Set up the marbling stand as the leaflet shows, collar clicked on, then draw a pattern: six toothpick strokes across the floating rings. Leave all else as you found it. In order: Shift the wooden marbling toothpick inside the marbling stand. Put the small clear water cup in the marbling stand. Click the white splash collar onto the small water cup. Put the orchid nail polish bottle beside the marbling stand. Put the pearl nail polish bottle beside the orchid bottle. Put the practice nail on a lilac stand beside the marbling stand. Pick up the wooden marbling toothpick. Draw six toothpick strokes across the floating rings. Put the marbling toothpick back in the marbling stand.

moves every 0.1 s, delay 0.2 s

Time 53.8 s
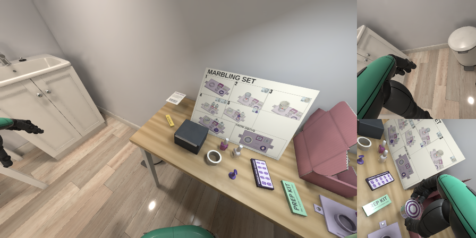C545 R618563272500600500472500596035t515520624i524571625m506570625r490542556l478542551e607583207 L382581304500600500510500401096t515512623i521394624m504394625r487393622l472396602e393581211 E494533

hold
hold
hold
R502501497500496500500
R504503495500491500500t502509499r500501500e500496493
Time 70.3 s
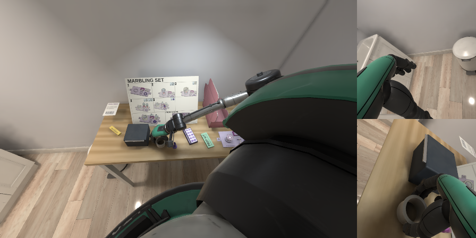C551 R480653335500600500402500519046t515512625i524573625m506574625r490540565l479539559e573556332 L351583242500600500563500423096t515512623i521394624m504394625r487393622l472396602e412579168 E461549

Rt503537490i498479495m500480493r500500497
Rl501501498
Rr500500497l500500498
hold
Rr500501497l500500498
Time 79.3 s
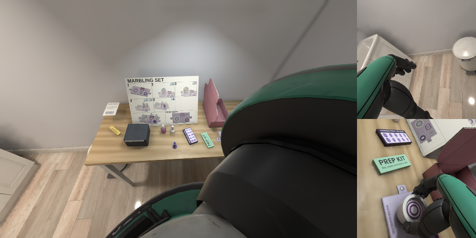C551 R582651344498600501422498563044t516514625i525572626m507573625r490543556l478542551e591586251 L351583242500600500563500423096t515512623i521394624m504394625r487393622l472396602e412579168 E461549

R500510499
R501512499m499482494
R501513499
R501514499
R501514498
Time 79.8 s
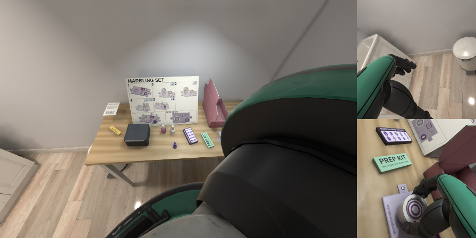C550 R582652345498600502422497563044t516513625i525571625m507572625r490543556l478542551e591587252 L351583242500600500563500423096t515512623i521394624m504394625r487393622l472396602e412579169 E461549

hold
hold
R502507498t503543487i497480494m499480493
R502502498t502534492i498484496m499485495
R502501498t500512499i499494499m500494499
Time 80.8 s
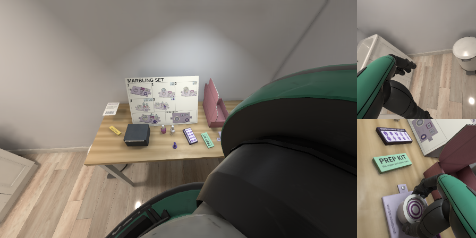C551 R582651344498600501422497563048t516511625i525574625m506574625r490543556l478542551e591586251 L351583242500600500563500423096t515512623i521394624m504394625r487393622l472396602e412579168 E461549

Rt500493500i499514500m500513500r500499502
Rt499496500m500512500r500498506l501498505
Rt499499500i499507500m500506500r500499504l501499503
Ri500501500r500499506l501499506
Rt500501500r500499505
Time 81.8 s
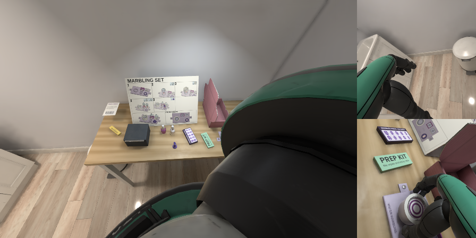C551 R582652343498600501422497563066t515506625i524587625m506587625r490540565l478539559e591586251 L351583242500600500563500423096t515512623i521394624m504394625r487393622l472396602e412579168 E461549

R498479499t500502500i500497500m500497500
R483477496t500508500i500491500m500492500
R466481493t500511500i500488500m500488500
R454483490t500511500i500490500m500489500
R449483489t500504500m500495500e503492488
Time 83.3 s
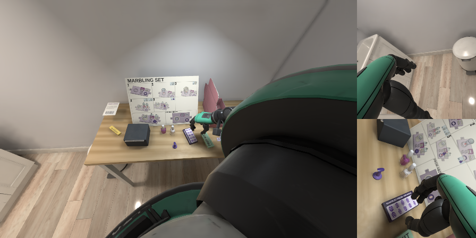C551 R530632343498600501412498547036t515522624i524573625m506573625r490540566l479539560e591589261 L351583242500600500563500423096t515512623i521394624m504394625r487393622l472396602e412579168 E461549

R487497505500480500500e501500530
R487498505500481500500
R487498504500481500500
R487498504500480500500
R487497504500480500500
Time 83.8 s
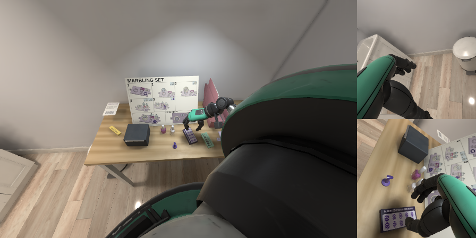C551 R523631345498600500401498513037t515521624i524573625m506573625r490540566l478539559e592588276 L351583242500600500563500423096t515512623i521394624m504394625r487393622l472396602e412579168 E461549

R487497505500481500500
R486498505500481500500
R486498504500481500500
R486498504500481500500
R487498504500481500500
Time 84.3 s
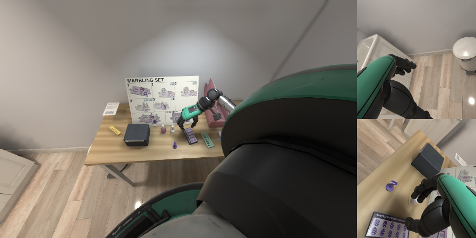C551 R516630347499600499403498478037t515521624i524573625m506573625r490540566l478539559e589586292 L351583242500600500563500423096t515512623i521394624m504394625r487393622l472396602e412579168 E461549

R487498504500480500500
R486498504500480500500
R486498504500481500500
R486498505500481500500
R486499504500481500500
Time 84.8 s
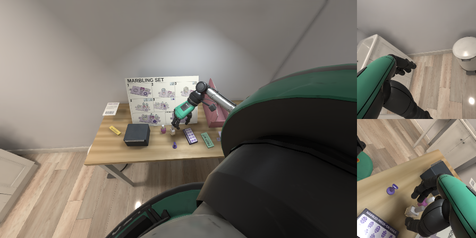C551 R509629349499600499416499445037t515521624i524573625m506573625r490540566l478539559e582584305 L351583242500600500563500423096t515512623i521394624m504394625r487393622l472396602e412579168 E461549

R486499504500481500500
R486499503500481500500
R486499504501480500500
R486499503501480500500
R486499503500481500500e479491518
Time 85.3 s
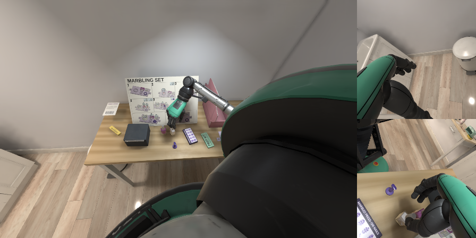C551 R502629351500600499440499420037t515521624i524573625m506573625r490540566l478539559e570583315 L351583242500600500563500423096t515512623i521394624m504394625r487393622l472396602e412579168 E461549

R486499503500481500500e480488519
R486499504501481500500e480486520
R485500503500481500500e480485519
R486500503500481500500e479483518
R486500503500481500500e478485515
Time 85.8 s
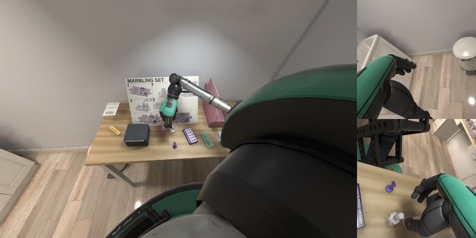C551 R494629352500600500472500404037t515521624i524573625m506573625r490540566l478539559e559577325 L351583242500600500563500423096t515512623i521394624m504394625r487393622l472396602e412579168 E461549

R486499503501481500500e476487512
R485500502501481500500e475489510
R486501502500482501500e477488509
R491508501500487500500e483491506
R496512501500494500500
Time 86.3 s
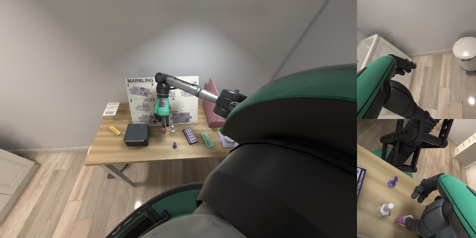C551 R487629354500600500506500400037t515521624i524573625m506573625r490540566l478539559e546570331 L351583242500600500563500423096t515512623i521394624m504394625r487393622l472396602e412579168 E461549

R499510500500498500500
R500504500
hold
hold
R496506501
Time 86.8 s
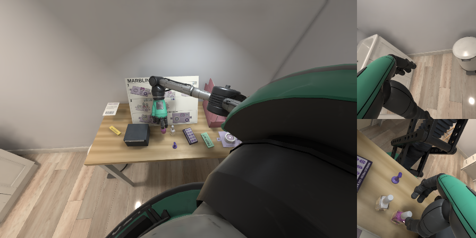C551 R485633354500600500515500401037t515521624i524573625m506573625r490540566l478539559e543570332 L351583242500600500563500423096t515512623i521394624m504394625r487393622l472396602e412579168 E461549

R493513503
R494520503501500500500
R497523502
R499526500
R500525500
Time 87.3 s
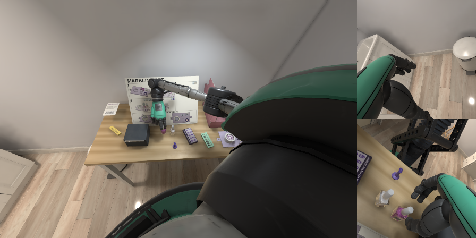C551 R483639355500600500515500401037t515521624i524573625m506573625r490540566l478539559e538571330 L351583242500600500563500423096t515512623i521394624m504394625r487393622l472396602e412579168 E461549

R501523500
R500518500
R500511500
hold
R500500500
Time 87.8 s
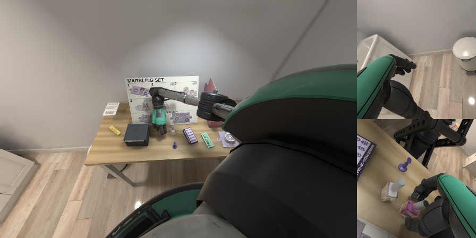C551 R483650355500600500515500401037t515521624i524573625m506573625r490540566l478539559e533573328 L351583242500600500563500423096t515512623i521394624m504394625r487393622l472396602e412579168 E461549

Rt500502500i500497500m500498500
Rt500505500i500495500m500496500
Rm500496500
Rt500504500i500495500m500496500
Rt500503500i500495500m500496500
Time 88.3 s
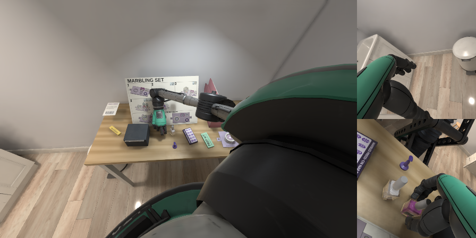C551 R483651355500600500515500401031t515524624i524570625m506570625r490540566l478539559e533573328 L351583242500600500563500423096t515512623i521394624m504394625r487393622l472396602e412579168 E461549

Rt500503500i500495500m500496500
Rt500504500i500495500m500495500
Ri500495500m500495500
Rt499500500i500499500m499500500
Rt500507498i499497499m500498499r500500499
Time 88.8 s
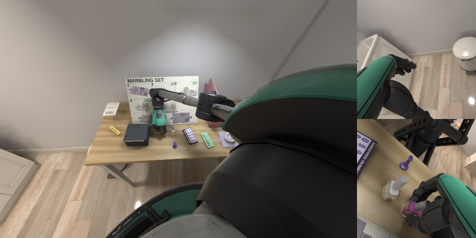C551 R483651355500600500515500401021t515528625i524563626m506565625r490540566l478539559e533573328 L351583242500600500563500423096t515512623i521394624m504394625r487393622l472396602e412579168 E461549

Rt501514496i499494498m500495498r500500497l501500497
Rt502518495i499492497m500493497
Rt502516495r500500497
Rt502517495i499491497m499492497r500500497l501500498
Rr500500497l501500498
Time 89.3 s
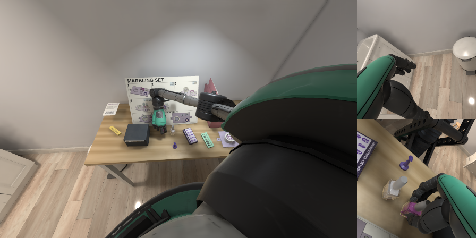C551 R483651355500600500515500401018t515530624i524563625m506564625r490540564l479539557e533573328 L351583242500600500563500423096t515512623i521394624m504394625r487393622l472396602e412579168 E461549

Rr500500497l500500498
Rm500492497r500500497l500500498
hold
Rr500501497l500501498
R500498500
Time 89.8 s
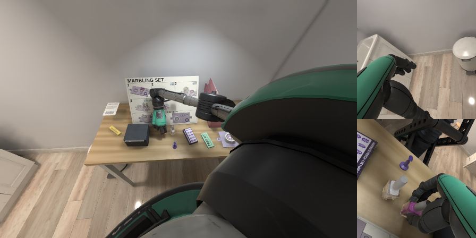C551 R483651355500600500515500401018t515530624i524562625m506564625r490540559l479539554e533573328 L351583242500600500563500423096t515512623i521394624m504394625r487393622l472396602e412579168 E461549

R500488500
R500479499500501500500
R499479496500507500500r499501499l500501499
R498486491499513500500
R499489489499518500500
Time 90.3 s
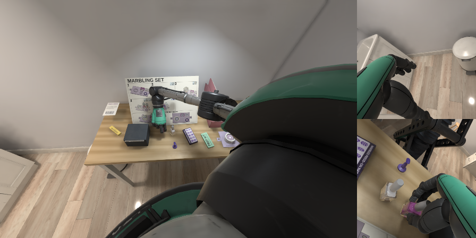C551 R483645355500600501514501401018t515530624i524562625m506564625r490541557l479540552e537573329 L351583242500600500563500423096t515512623i521394624m504394625r487393622l472396602e412579168 E461549

R499489489500519500500r500502499l500501500
R500489490500520500500e529501499
R501489490500520500500
R503489490499520500500
R503488490499520501500
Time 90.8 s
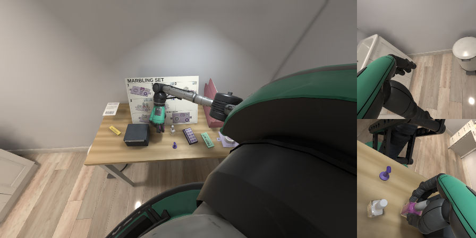C551 R482639350500600501481501402018t515530624i524562625m506564625r490543556l478542551e551574329 L351583242500600500563500423096t515512623i521394624m504394625r487393622l472396602e412579168 E461549

R503488491500520501500
R503488491500519501500
R503488491499519500500
R503489491499520500500
R502489491500520500500
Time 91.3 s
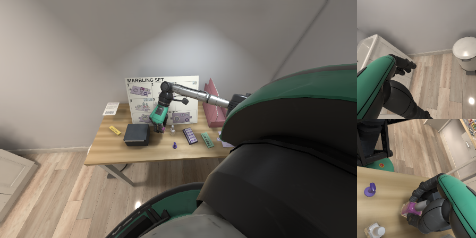C551 R484633344500600501448500414018t515530624i524562625m506564625r490543556l478542551e565573326 L351582242500600500563500423096t515512623i521394624m504394625r487393622l472396602e412579168 E461549

R501488491500520500500
R500488491500519501500
R500489491500519501500
R501490489500520500500
R501490489499519500500
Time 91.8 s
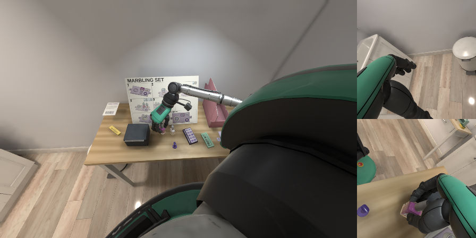C551 R484627340500600500422500438018t515530624i524562625m506564625r490543556l478542551e577569323 L351583242500600500563500423096t515512623i521394624m504394625r487393622l472396602e412579168 E461549

R501492490499515500500
R501494493500511500500
R501497496500506500500
hold
hold
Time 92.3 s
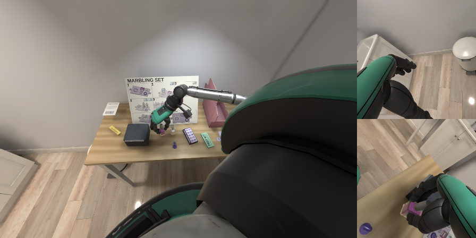C551 R485623335500600500408500461018t515530624i524562625m506564625r490543556l478542551e585564321 L351582242500600500563500423096t515512623i521394624m504394625r487393622l472396602e412579168 E461549

hold
hold
B501501497
B502506488
B504512475
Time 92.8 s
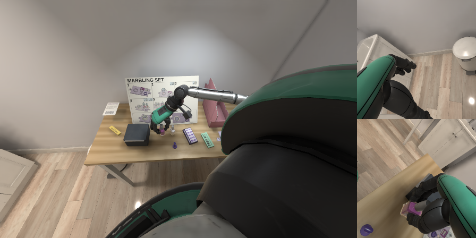C551 R485623335500600500408500462018t515530624i524562625m506564625r490543556l478542551e585564321 L351582242500600500563500423096t515512623i521394624m504394625r487393622l472396602e412579168 E461549

B506519461
B508524448
B510529437
B511533430
B512536424
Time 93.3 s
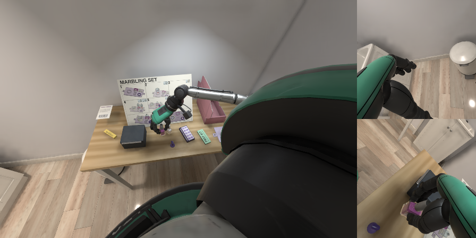C551 R485623335500600500408500462018t515530624i524562625m506564625r490543556l478542551e585564319 L351582242500600500563500423096t515512623i521394624m504394625r487393622l472396602e409579170 E461549

B513536421
B514536421
B513535424
B511533429
B510529438
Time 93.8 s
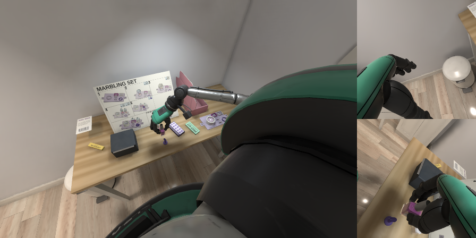C550 R485623335500600500408500462018t515530624i524562625m506564625r490543556l478542551e585564319 L351583242500600500563500423096t515512623i521394624m504394625r487393622l472396602e409579170 E461549

B508525448
B506519460
B504512473
B502506488
hold
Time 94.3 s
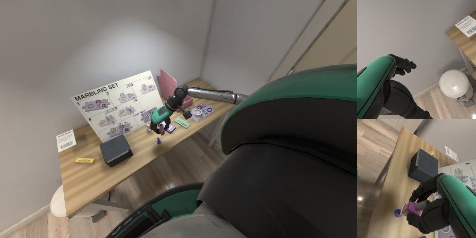C550 R485623335500600500408500462018t515530624i524562625m506564625r490543556l478542551e585564321 L351583242500600500563500423096t515512623i521394624m504394625r487393622l472396602e412579169 E461549

hold
hold
hold
hold
hold
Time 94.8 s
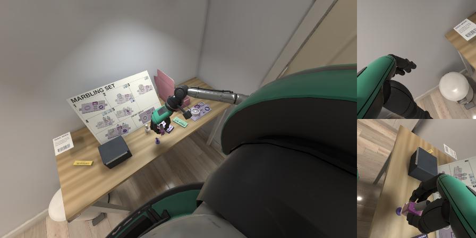C551 R485623335500600500408500462018t515530624i524562625m506564625r490543556l478542551e584564321 L351582242500600500563500423096t515512623i521394624m504394625r487393622l472396602e412579168 E461549

hold
R507500505500504500500
R515501512500509500500
R524501520500514500500
R530501527500517500500
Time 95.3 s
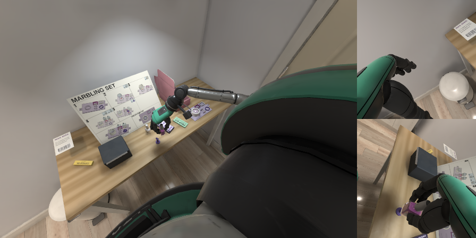C551 R487623336500600500406500465018t515530624i524562625m506564625r490543556l478542551e587562321 L351583242500600500563500423096t515512623i521394624m504394625r487393622l472396602e412579168 E461549

R533500532500519500500
R533499535500519500500
R532499538501519500500
R531499540501519500500
R531500542500519500500
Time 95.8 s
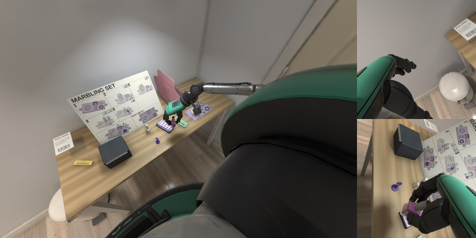C551 R502624352500600500400500496018t515530624i524562625m506564625r490543556l478542551e596545320 L351582242500600500563500423096t515512623i521394624m504394625r487393622l472396602e412579168 E461549

R531501543500519500500
R531503544500519500500
R530503544501519500500t503517495i498490497
R529505543501519500500
R529507543500520500500
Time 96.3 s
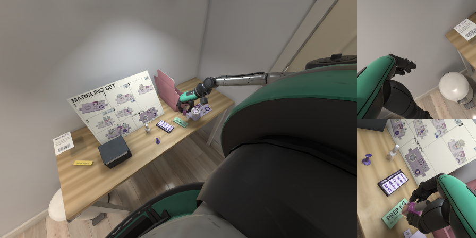C551 R518625374500600499405500530018t515530624i524562625m506564625r490543556l478542551e597539320 L351583242500600500563500423096t515512623i521394624m504394625r487393622l472396602e412579168 E461549

R529509543500520500500
R528510543501519499500
R526513542501519499500
R524516541500519500500
R519519540500519500500
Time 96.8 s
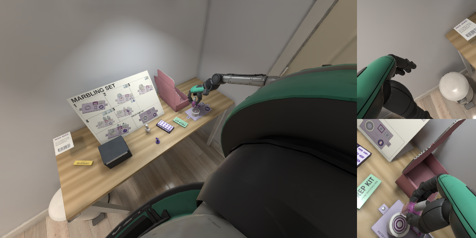C551 R532629397500600500421500561018t516530624i524562625m506563625r490543556l478542551e595549320 L351582242500600500563500423096t515512623i521394624m504394625r487393622l472396602e412579168 E461549

R514521536501517499500
R507523522501511499500
R502522508t501517495
R499515500
hold
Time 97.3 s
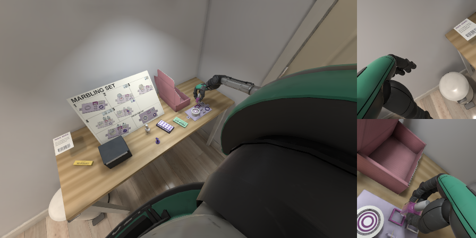C551 R540640413499600499440500580018t516530624i524562625m506563625r490543556l478542551e585563322 L351583242500600500563500423096t515512623i521394624m504394625r487393622l472396602e412579168 E461549

R500500500
hold
hold
R503502494502500508500
R507503490504500515500
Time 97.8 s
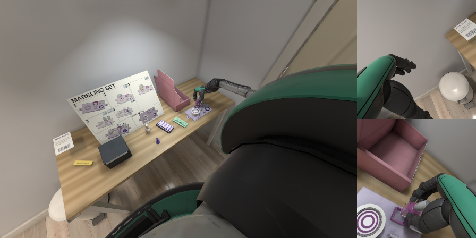C551 R540642413500600500439500580018t516530624i524562625m506563625r490543556l478542551e584564322 L351582242500600500563500423096t515512623i521394624m504394625r487393622l472396602e412579168 E461549

R510504491505500518500
R509504496504500518500
R506506498503500512500
R502507499t500517495
R501504500500500501500
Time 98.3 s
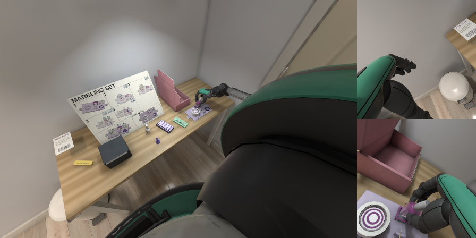C551 R542644410475597506442480579018t516530624i524562625m506563625r490543556l478542551e587571315 L351582242500600500563500423096t515512623i521394624m504394625r487393622l472396602e412579168 E461549

R502501500
R504500500500500499500
R503500499499500497500
R498500500498500492500
R494501501497500487500e502480514
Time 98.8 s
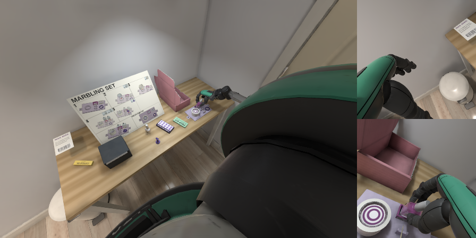C551 R543646410474596506442479579018t515530624i523562625m506563625r490543556l478542551e587571315 L351582242500600500563500423096t515512623i521394624m504394625r487393622l472396602e412579168 E461549

R493503501496500484500
R494503502496500485500
R495504501497500489500
R497504501499500492500
R498503500
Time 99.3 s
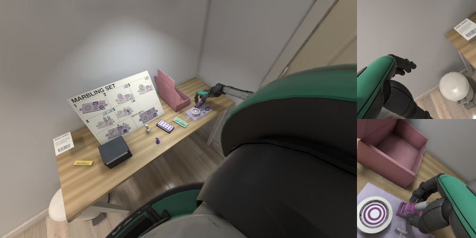C551 R541647410496600501439497579018t515530624i523562625m506563625r490543556l478542551e585564321 L351583242500600500563500423096t515512623i521394624m504394625r487393622l472396602e412579168 E461549

R498503500
hold
hold
hold
Rt501509498i499495499m500496499
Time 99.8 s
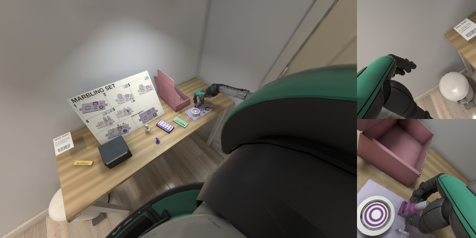C551 R540649411501600500439500580018t515530624i523562625m506563625r490543556l478542551e584565322 L351583242500600500563500423096t515512623i521394624m504394625r487393622l472396602e412579168 E461549

Rt499500500i500499500m500499500
Rt500499500i500501500m500501500
Rt500499500i500502500m500502500
Rt500499500i500503500m500502500
Rt500498500i500503500m500503500
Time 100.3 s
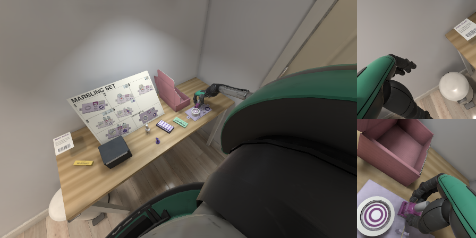C551 R540649411500600500439500579022t515527625i524563626m506564625r490543556l478542551e584565322 L351583242500600500563500423096t515512623i521394624m504394625r487393622l472396602e412579168 E461549

Rt500495500i500506500m500505500r500498504l501498502
Rl500499503
Rr500498507l501498505
Rm500501500l500499504
Rr500500504
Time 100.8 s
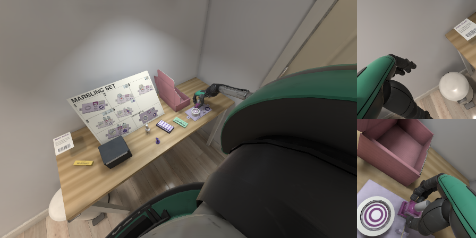C551 R540649411501600500439500579032t515523625i523570626m506570625r490541559l478541554e584565322 L351583242500600500563500423096t515512623i521394624m504394625r487393622l472396602e412579168 E461549

Rr500500502l500500502
Rr500500502
Rl501500502
Rr500500501
hold
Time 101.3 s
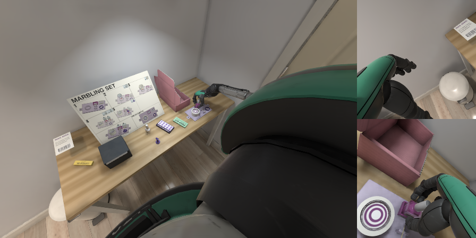C551 R540649411501600500439500579033t515522625i524570626m506571625r490540565l478540558e584565322 L351583242500600500563500423096t515512623i521394624m504394625r487393622l472396602e412579168 E461549

hold
hold
hold
R501500499
hold
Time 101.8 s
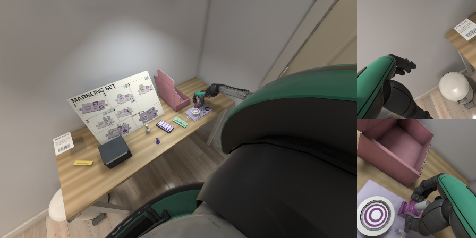C551 R540649411500600500439500579033t515522625i524570626m506571625r490541566l479540559e584565322 L351583242500600500563500423096t515512623i521394624m504394625r487393622l472396602e412579168 E461549

hold
hold
R500489500
R500477500
R500467500
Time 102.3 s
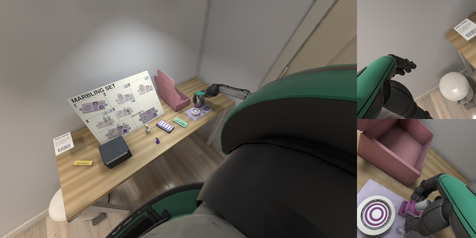C551 R541649410500600500439500579033t515522625i523570626m506571625r490541566l479540559e585564322 L351583242500600500563500423096t515512623i521394624m504394625r487393622l472396602e412579168 E461549

R499466498t500498500i500503500m500502500
R496471494499503500500
R492480488499505500500i500502500m500502500
R490488482499506500500
R489491479500507500500
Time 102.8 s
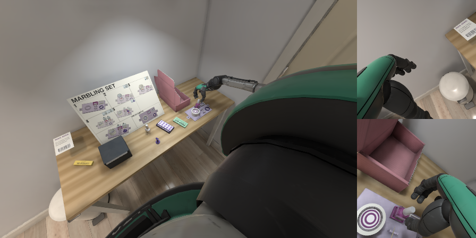C551 R540634409501600500442500581037t515521624i524573626m506572625r490541566l479540559e592553321 L351583242500600500563500423096t515512623i521394624m504394625r487393622l472396602e412579168 E461549

R489493477500508500500
R488494476500509501500
R487494475499509501500
R485495473499510501500
R482496470499511500500
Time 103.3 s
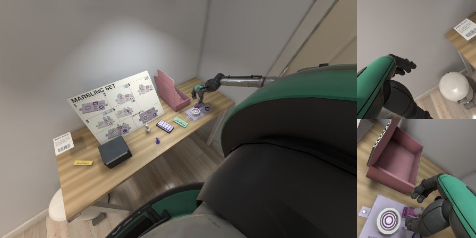C551 R534630398501600501453500588038t515521624i524573626m506573625r490541566l479540559e597542320 L351583242500600500563500423096t515512623i521394624m504394625r487393622l472396602e412579168 E461549

R478497466499513500500
R470498462499515500500
R462499461500517500500
R455499465500518500500
R451500470500519500500e473562501
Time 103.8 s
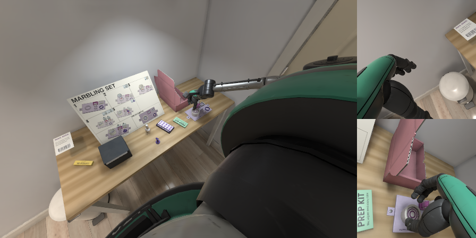C551 R522628380501600500474500597038t515521624i524573626m506573625r490541566l479540559e596545320 L351583242500600500563500423096t515512623i521394624m504394625r487393622l472396602e412579168 E461549

R447501476499519500500
R444501480499518500500
R442502484499517500500
R442502485500517500500
R442502485500517499500
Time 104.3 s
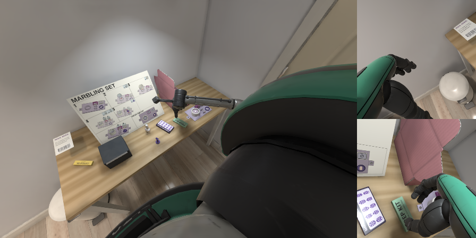C551 R496628367500600500507500600038t515520624i524573626m506573625r490541566l479540559e574576320 L351582242500600500563500423096t515512623i521394624m504394625r487393622l472396602e412579168 E461549

R443503484500517499500
R445504481500517500500e432513495
R450505479500515500500
R466510484501510500500
R483514491500505500500
